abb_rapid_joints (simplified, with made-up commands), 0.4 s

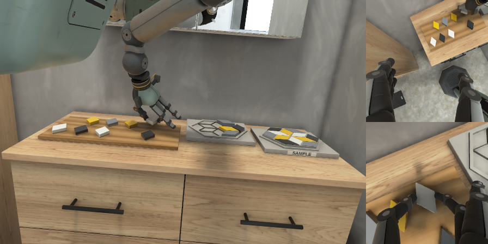R joints 89 13 -116 74 -63 -24 -94, 685 -135 49, 45 -22 -87, -40 -92 3, 35, tips 0 -30 145, 23 92 138, 0 22 146, -23 90 139. L joints -53 108 85 144 -84 11 -138, 426 265 333, 41 -13 -90, -51 -85 -10, 126, tips 0 76 145, 23 -74 147, 0 -74 147, -23 -74 147. Torso joints 816. Base. Camera -208 -209 315, 96 -4 -29, -2 -100 7
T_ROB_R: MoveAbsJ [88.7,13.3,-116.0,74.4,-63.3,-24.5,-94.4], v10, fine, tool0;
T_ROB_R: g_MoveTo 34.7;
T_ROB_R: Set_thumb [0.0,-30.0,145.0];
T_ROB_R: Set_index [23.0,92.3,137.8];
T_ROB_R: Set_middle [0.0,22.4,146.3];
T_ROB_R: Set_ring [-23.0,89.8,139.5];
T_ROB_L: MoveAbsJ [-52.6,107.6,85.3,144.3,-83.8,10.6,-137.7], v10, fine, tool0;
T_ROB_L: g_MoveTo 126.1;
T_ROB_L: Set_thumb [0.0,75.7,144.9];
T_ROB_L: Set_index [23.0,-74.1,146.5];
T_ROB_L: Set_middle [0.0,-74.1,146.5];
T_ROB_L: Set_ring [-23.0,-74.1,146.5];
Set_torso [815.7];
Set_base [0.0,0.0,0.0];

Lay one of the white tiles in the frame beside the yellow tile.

T_ROB_R: MoveAbsJ [92.2,20.5,-116.0,78.9,-67.9,-21.9,-95.3], v200, fine, tool0;
T_ROB_R: g_MoveTo 20.2;
T_ROB_R: Set_thumb [0.0,-24.5,144.0];
T_ROB_R: Set_index [23.0,91.6,137.2];
T_ROB_R: Set_middle [0.0,15.9,145.3];
T_ROB_R: Set_ring [-23.0,91.5,137.7];
